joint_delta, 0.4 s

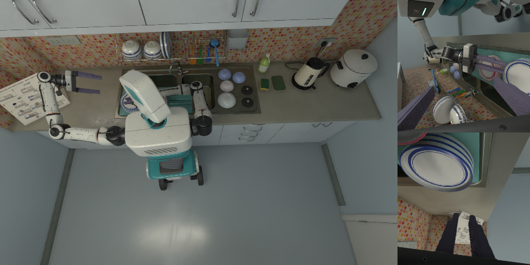R joints 76 2 -91 95 46 -36 36, 420 277 170, 25 81 -52, -95 31 2, 22. L joints 91 82 -65 79 147 -102 23, 402 362 398, 8 -86 -50, -5 50 -86, 128. Torso joints 367. Base. Camera -392 -174 1350, 39 -3 -92, -12 -99 -2

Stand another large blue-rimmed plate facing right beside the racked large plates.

R463460451426505537447500 L500500500500501500499500 B500500500
